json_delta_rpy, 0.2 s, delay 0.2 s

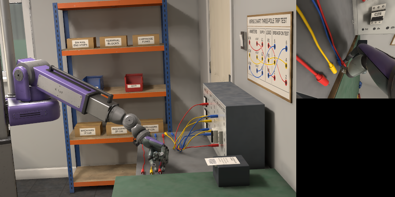R 460 -546 826, -25 -62 -74, 94 -34 -3, 0, tips 15 37 122, 16 61 122, 6 34 79, -8 30 71, -18 31 64. Base. Camera -71 -1974 1391, 32 93 -18, 94 -34 -5

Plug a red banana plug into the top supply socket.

{"arm": {"middle": {"middle_x": 0.0, "middle_y": 0.1, "middle_z": 1.0}}}
